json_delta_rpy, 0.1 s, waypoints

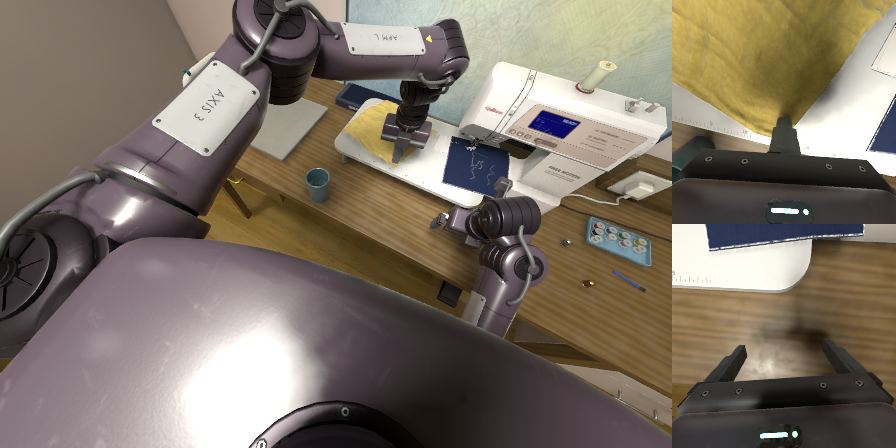R 445 -178 805, 31 0 -95, 0 -100 0, 110. L 596 33 838, 0 0 -100, 7 -100 0, 0. Camera 112 23 1335, 40 17 -90, 38 -93 0

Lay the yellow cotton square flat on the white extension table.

{"right": {"position": {"x": -0.1, "y": -0.4, "z": 0.1}, "rotation": {"roll": 0.1, "pitch": 0.3, "yaw": 0.1}}, "left": {"position": {"x": -6.0, "y": -8.7, "z": -1.8}, "rotation": {"roll": 0.0, "pitch": 0.1, "yaw": 1.5}}}
